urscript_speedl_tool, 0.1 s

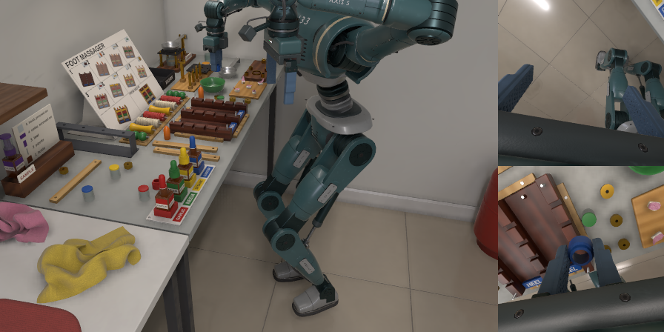R -119 583 1631, 0 100 0, 43 0 90, 29. L 71 380 927, 0 100 0, -27 0 96, 110. Base. Camera 753, 0 53 85, 100 -1 0

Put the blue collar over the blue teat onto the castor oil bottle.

speedl(in_tool([0.000, 0.000, 0.000, 0.00, 0.00, 0.00]), a=5) # right
rq_move(198) # right
speedl(in_tool([0.000, 0.000, 0.000, 0.00, 0.00, 0.00]), a=5) # left
rq_move(0) # left
set_base([0.057, 0.143, -0.01])
